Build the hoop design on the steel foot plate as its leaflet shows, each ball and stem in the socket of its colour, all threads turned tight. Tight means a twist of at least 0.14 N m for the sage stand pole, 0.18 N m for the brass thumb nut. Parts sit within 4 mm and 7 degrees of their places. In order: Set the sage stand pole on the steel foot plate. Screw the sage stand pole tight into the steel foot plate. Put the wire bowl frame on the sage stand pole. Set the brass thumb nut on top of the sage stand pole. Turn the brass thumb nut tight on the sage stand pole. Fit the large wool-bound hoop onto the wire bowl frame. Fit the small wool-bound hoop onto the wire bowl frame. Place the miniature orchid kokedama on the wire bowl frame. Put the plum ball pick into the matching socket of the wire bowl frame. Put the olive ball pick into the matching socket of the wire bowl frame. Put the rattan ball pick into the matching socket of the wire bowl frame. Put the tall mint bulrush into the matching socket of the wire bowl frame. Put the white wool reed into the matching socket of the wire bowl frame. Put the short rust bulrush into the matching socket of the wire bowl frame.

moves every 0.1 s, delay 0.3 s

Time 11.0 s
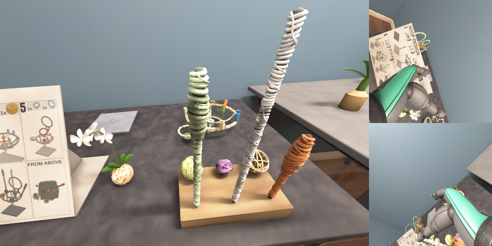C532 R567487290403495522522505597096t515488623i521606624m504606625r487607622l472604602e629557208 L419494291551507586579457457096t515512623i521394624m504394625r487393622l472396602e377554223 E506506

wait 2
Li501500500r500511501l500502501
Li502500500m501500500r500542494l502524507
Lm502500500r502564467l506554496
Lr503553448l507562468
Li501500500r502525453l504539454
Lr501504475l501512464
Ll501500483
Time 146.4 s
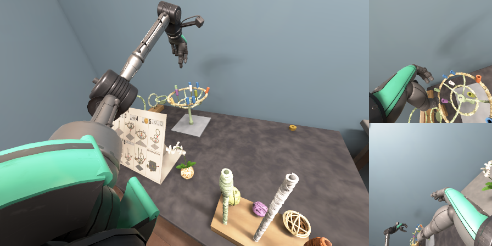C535 R613498251442495582581505558096t515488623i521606624m504606625r487607622l472604602e596565148 L495536426487598513479511403047t515484624i524423625m506422625r490460566l479461560e451530337 E548528

B488513455
B487515449
B485517442
B484518436
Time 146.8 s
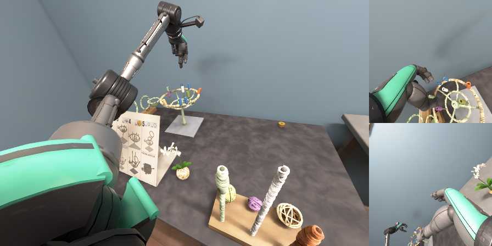C535 R613498251442495582581505558096t515488623i521606624m504606625r487607622l472604602e596565148 L495536426487598513479511403047t515484624i524423625m506422625r490460566l479461560e451530337 E548528

B482520430
B481521426
B480523422
B480524420
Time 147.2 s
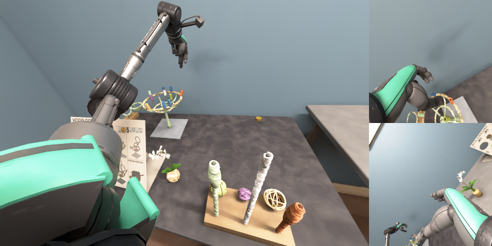C535 R613498251442495582581505558096t515488623i521606624m504606625r487607622l472604602e596565147 L495536426487598513479510403047t515484624i524423625m506422625r490460566l479461560e451530337 E548528

B479524417
B479524416
B479525415
B479525416
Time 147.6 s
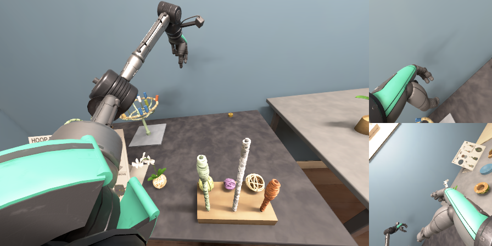C535 R613498251442495582581505558096t515488623i521606624m504606625r487607622l472604602e596565148 L495535426487598513479511403047t515484624i524423625m506422625r490460566l479461560e451531337 E548528

B479524418
B479524420
B480523423
B481521427
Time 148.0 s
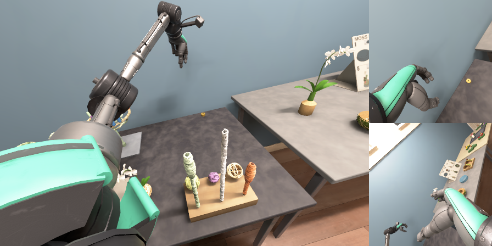C535 R613498251442495582581505558096t515488623i521606624m504606625r487607622l472604602e596565148 L495535426487598513479511403047t515484624i524423625m506422625r490460566l479461560e451530337 E548528

B483519432
B484518437
B485517443
B487515450
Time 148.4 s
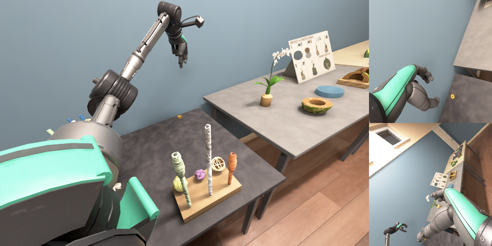C535 R613498251442495582581505558096t515488623i521606624m504606625r487607622l472604602e596565148 L495535426487598513479511403047t515484624i524423625m506422625r490460566l479461560e451530337 E548528

B489512457
B491509465
B493507473
B495505482
